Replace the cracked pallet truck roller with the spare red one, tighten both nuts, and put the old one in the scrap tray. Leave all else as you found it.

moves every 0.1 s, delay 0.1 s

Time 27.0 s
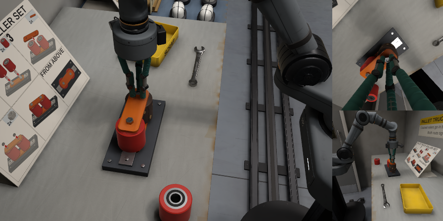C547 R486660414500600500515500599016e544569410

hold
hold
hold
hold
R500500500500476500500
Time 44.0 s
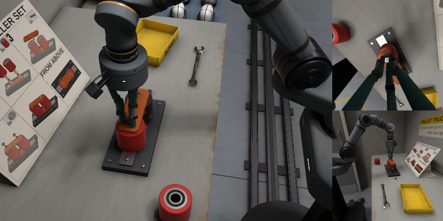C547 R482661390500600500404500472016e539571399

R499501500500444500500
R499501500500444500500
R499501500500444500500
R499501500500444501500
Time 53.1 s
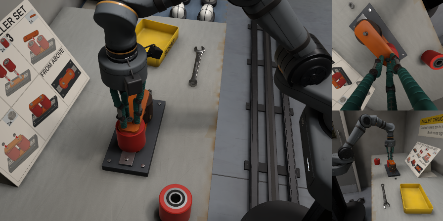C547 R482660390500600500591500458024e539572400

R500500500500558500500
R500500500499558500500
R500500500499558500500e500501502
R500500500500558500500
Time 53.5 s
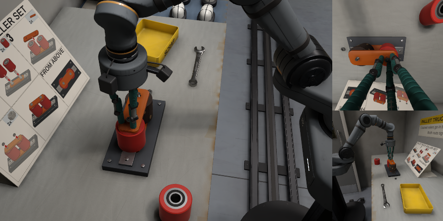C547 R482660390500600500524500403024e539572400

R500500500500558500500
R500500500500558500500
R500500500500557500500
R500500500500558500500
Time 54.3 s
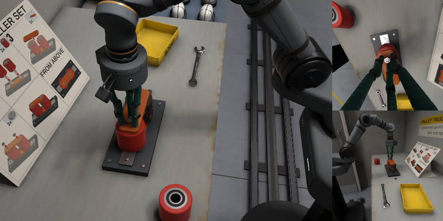C547 R482660390500600500401500486024e539571399

R500500499500558499500
R500500499500558499500
R500500500500558500500
R500499501500558500500
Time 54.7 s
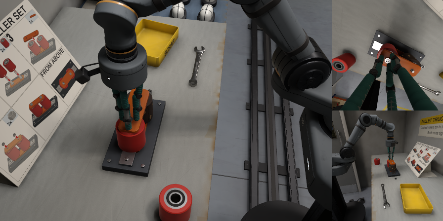C547 R482661390500600500427500569024e539570398

R500499500500553500486
R500500500500533500500
R500501500
R499500500501501500500
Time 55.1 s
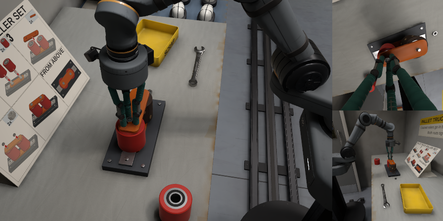C547 R482660390500600499481500598017e539569398

hold
R499500500500500500493
R499500500500500500504
Re501503503
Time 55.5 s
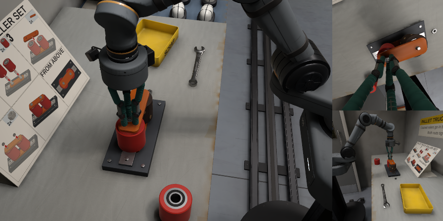C547 R482660390500600500482500598016e539570397

hold
hold
hold
hold
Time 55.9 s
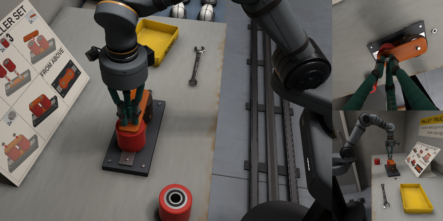C547 R482660390500600500482500598016e539570398

hold
R499500500500475500500
R499500500500450500500
R499500500499442501500
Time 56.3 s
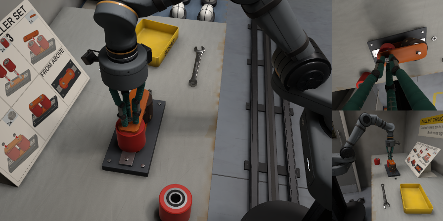C547 R482660390501600500447500585016e539571398

R499500500499442501500
R499500500500441501500
R499500500500441501500
R499500500500441500500
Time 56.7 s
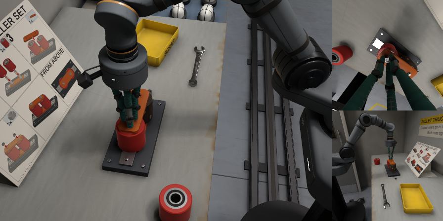C547 R482660390500600500401500512016e539571399

R499500500500442500500
R499500500500442501500
R499500500500441501500
R499500500500441500500
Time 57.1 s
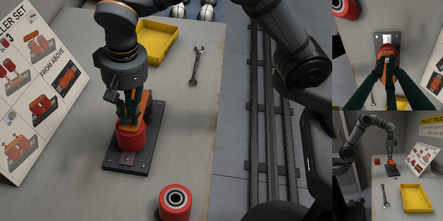C547 R482660390500600500436500423016e539571399

R499500500500441500500
R499500500500441501500
R499500500500442501500
R499500500500442500500
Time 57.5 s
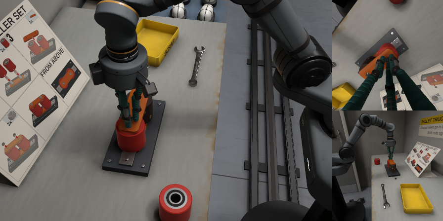C547 R482660390500600500509500400016e539571399

R499500500500441500500
R499500500500441500500e501505504
R499500500500442500500
R499500500500442501500
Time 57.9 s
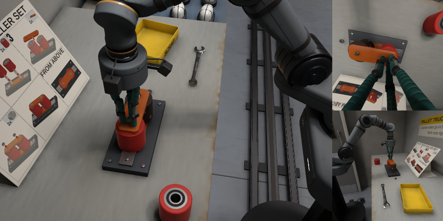C547 R482660390500600500583500444016e539573400

R499500500500441501500
R499500500500441500500
R499500500500442500500
R499500500500442501500
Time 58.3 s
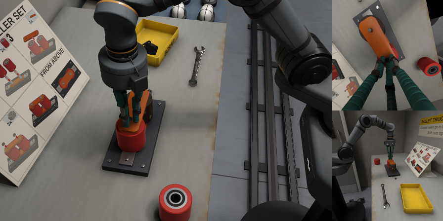C547 R482660390500600500592500540016e539573400

R499500500500445501510
R499500500500466501508
R500500500500489500500
R501500500
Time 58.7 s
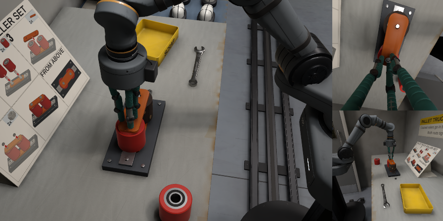C547 R482660390500600500567500574024e539573400

R500500500500500500500
hold
hold
R500500500500525500500
R500500500500550500500
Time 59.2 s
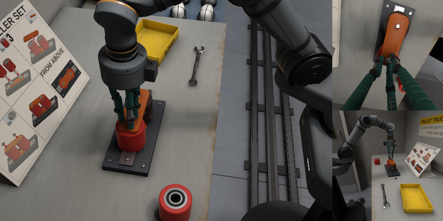C547 R482660390500600500584500554024e539573400

R500500500500557500500
R500500500500558500500
R500500500500558500500e500502501
R500500500500558499500
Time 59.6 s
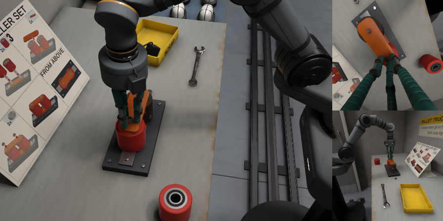C547 R482660390500600501595500469024e539572400

R501500501499558499500
R500500500499558500500
R500500500500558500500
R500500500500558500500
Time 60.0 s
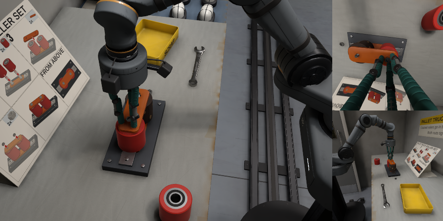C547 R482660390500600500535500406024e539572400

R500500500500558500500
R500500500500558500500
R500500500500558500500
R500500500500558500500e500502501
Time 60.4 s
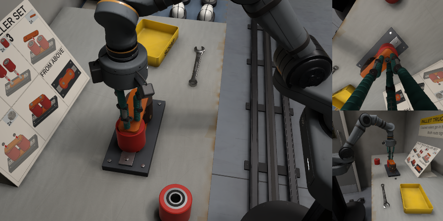C547 R482660390500600500459500409024e539571399

R500500500500558499500
R500500501500558500500
R500500499500558500500
R500500499500558500500
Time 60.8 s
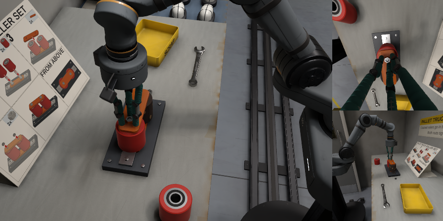C547 R482660390500600500401500486024e539571399

R500500500500558500500
R500500501500558500500
R500500500500558500500
R500500499500558500500
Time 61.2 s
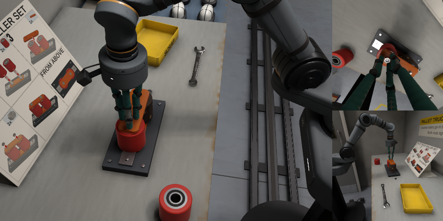C547 R482660390500600500420500560024e539570398

R500500500500558500500e500500500
R500500500500554499486
R500500500500533500500
R500500499500511500500
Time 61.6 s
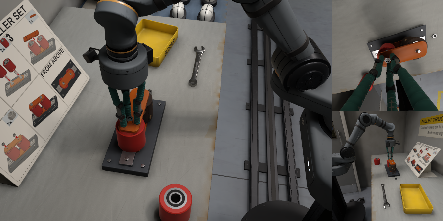C547 R482660390500600500481500598019e539570398

hold
hold
hold
R499499500500499500494
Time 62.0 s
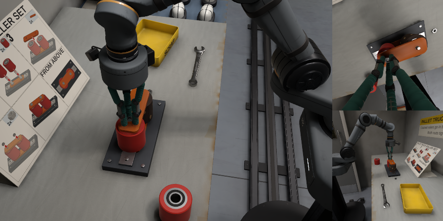C547 R482660390500600500482500598016e539570398

hold
hold
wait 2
R499499500500476501500
R499499500500451501500
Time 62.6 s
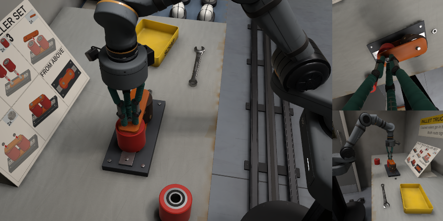C547 R482660390500600500467500594016e539570398

R499499500500442501500
R499499500500442501500
R499499500500442501500
R499499500500442501500
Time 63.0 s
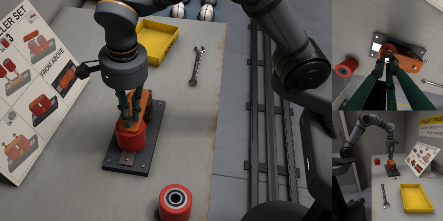C547 R482660390500600500410500544016e539571398

R499499500500442501500
R499499500500442501500
R499499500500442500500
R499499500500442500500
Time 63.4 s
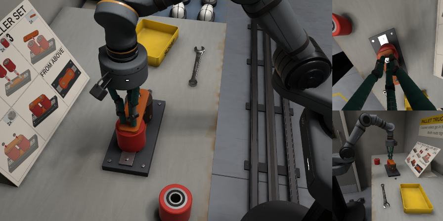C547 R482660390500600500409500458016e539571399

R500499500500442501500
R500499500500442501500
R499499500500442500500e500505504
R499499500500442500500
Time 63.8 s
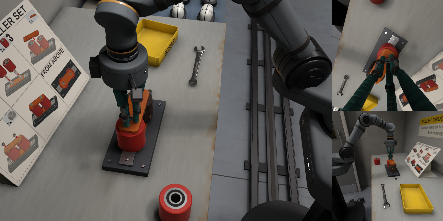C547 R482660390500600500476500403016e539572400

R499499500499442501500
R499499500500442500500
R499499500500442500500
R499499500500442501500
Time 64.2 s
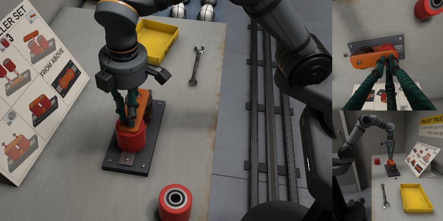C547 R482660390501600500561500420016e539572400

R500499500500442501500
R500499500500442501500
R500499500500442501500
R500499500500442501500
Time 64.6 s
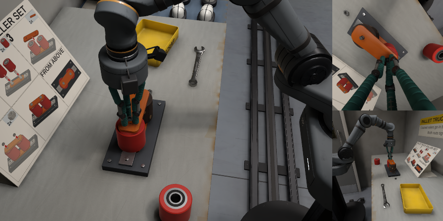C547 R482660390500600500600500497016e540572400

R499499500501442501500
R499499500501446501510
R500499500500466500508
R500500500500488500500
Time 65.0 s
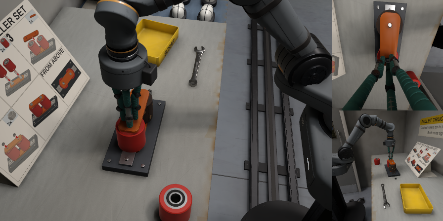C547 R482660390500600500570500571019e539572400

hold
R500500500
hold
hold
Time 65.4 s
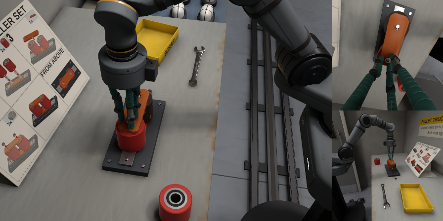C547 R482660390500600500567500574024e539572400

hold
R500500500500525500500
R500500500500550500500
R500500500500558500500e500502501
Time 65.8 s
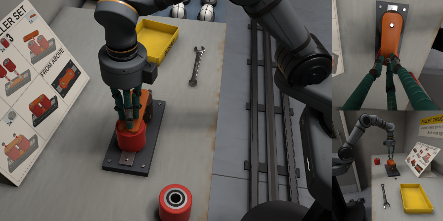C547 R482660390500600500594500534024e539572400

R500500500500558500500
R500500501500558500500
R500500500499558499500
R500500499499558499500
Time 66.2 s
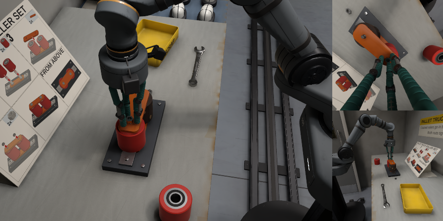C547 R482660390500600500591500458024e539572400

R500500500500558500500
R500500500500558500500
R501500500500558500500
R500500500500558500500e500501501
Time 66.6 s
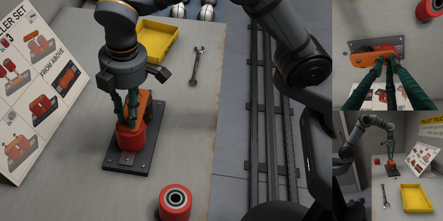C547 R482660390500600500524500403024e539571399

R500500500500558500500
R500500501500558500500
R500500500500558500500
R500500499500558500500
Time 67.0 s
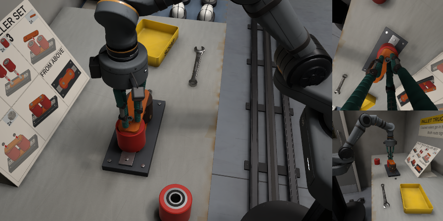C547 R482660390500600500439500420024e539571399

R500500500499558500500
R500500501499558500500
R500500500500558499500
R500500499500558499500e500501500
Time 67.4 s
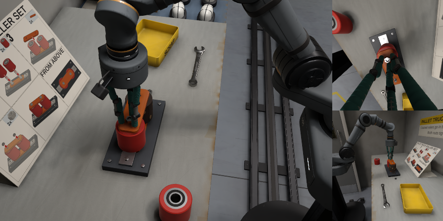C547 R482660390500600500400500497024e539571399

R500500499500558500500
R500500501500558500500
R500500501500558500500
R500500499500558500500
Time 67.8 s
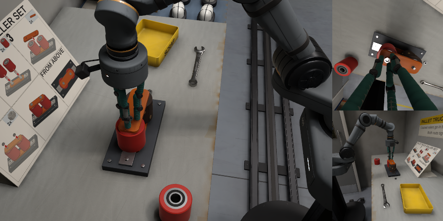C547 R482660390500600500435500576024e539570399

R500500499500554499486
R500500500500533499500
hold
hold
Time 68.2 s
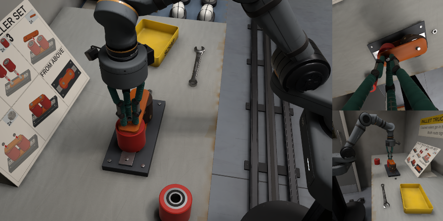C547 R482660390500600500482500598016e539570398

hold
hold
R500500500500500500494
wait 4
R500499500501476501492
R500499500501451501500
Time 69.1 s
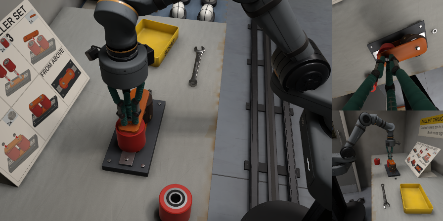C547 R482660390500600500476500597016e539570398

R500499500500443500500
R500499500500443500500
R500499500500443501500e501503504
R500498500500443501500
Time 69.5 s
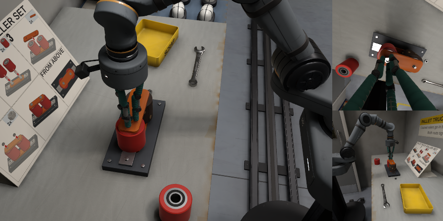C547 R482660390500600500411500545015e539571399

R500498500500443500500
R500498500500442500500
R500498500500442501500
R500498500500443501500
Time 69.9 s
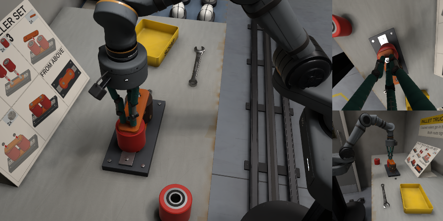C547 R482660390500600500409500459016e539571399

R500498500500443500500
R500498500500442500500
R500497500500442500500
R500497500500443500500
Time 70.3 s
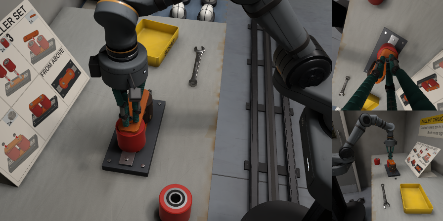C547 R482660390500600500485500401015e539571399

R500497500500443501500
R500497500500443501500
R500497500500443500500
R500497500500443500500
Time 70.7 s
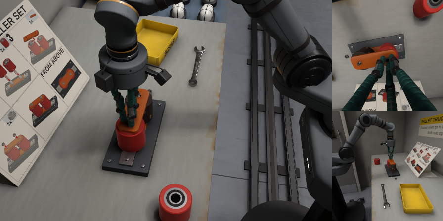C547 R482660390500600500566500425016e539572400

R500497500500442500500
R500496500500442501500e501503503
R500496500500443501500
R500496500500443501500
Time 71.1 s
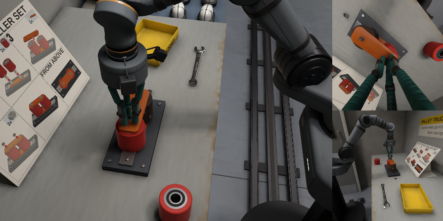C547 R482660390500600500600500504016e540573400

R500496500500443501500
R500496500500446501500
R500497500500467500500
R500501500500489499500
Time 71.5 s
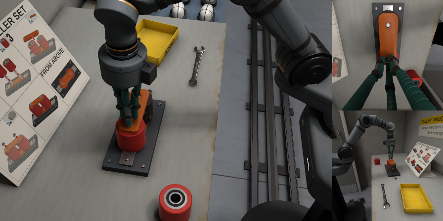C547 R482658390499600500574500567015e540572400

hold
hold
hold
R501500500
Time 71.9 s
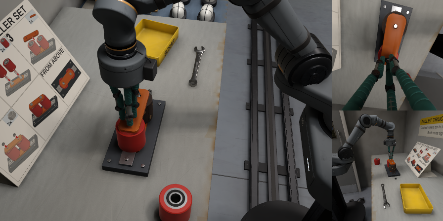C547 R482659390500600500571500570015e539573400

R500495500500502500500
R500485499500505500500
R499481490500516500500
R496486476500533500500
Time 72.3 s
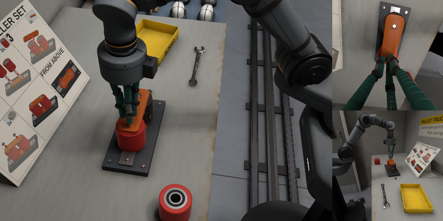C547 R482654389500600500576500565015e540571399

R493498465501544499500
R492513461501548499500
R492524463500549500500
R494530468499549501500e489514484
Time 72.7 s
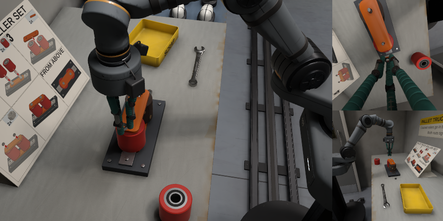C547 R479658372501600501600499494015e535574389

R495534472499549501500e489517486
R495537477499550501500e489518488
R496540481499548501500
R497540487499546501500
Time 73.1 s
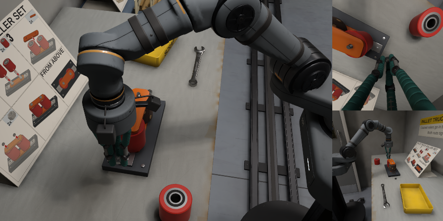C547 R477672362501600501575500434016e529582383

R499535493499539501500
R499526498499528500500
R500519500499516500500
R499513501500506501500
